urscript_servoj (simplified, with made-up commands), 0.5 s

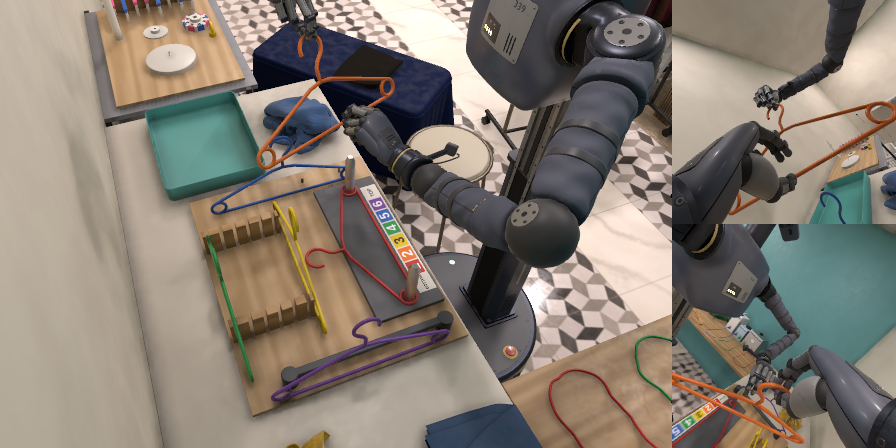R joints 77 59 -71 91 150 -84 -80, 445 -190 514, -17 48 -86, -32 80 51, 3, tips 15 39 123, 23 57 126, 6 58 125, -10 42 56, -22 42 51. L joints 72 39 -122 118 -88 -42 146, 395 -58 361, 33 -79 -51, -18 48 -86, 24, tips 15 -28 124, 23 -66 125, 7 -66 125, -10 -40 66, -21 -39 59. Torso joints 922. Base. Camera 752 750 1111, -23 -59 -77, -93 37 0
right: servoj([1.3411, 1.0380, -1.2330, 1.5930, 2.6209, -1.4730, -1.3933])
right: rq_move(247)
right: set_thumb([0.015, 0.039, 0.123])
right: set_index([0.023, 0.057, 0.126])
right: set_middle([0.006, 0.058, 0.125])
right: set_ring([-0.010, 0.042, 0.056])
right: set_little([-0.022, 0.042, 0.051])
left: servoj([1.2592, 0.6780, -2.1269, 2.0534, -1.5430, -0.7335, 2.5511])
left: rq_move(193)
left: set_thumb([0.015, -0.028, 0.124])
left: set_index([0.023, -0.066, 0.125])
left: set_middle([0.007, -0.066, 0.125])
left: set_ring([-0.010, -0.040, 0.066])
left: set_little([-0.021, -0.039, 0.059])
set_torso([0.922])
set_base([0.000, 0.000, 0.0000])

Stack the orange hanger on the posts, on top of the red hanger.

right: servoj([1.3412, 1.0384, -1.2330, 1.5939, 2.6212, -1.4721, -1.3928])
right: rq_move(255)
right: set_thumb([0.017, 0.053, 0.119])
right: set_index([0.022, 0.048, 0.122])
right: set_middle([0.006, 0.051, 0.122])
right: set_ring([-0.010, 0.043, 0.056])
left: servoj([1.1631, 0.5355, -2.0785, 1.8802, -1.5721, -0.7980, 2.5432])
left: rq_move(191)
left: set_middle([0.006, -0.066, 0.125])
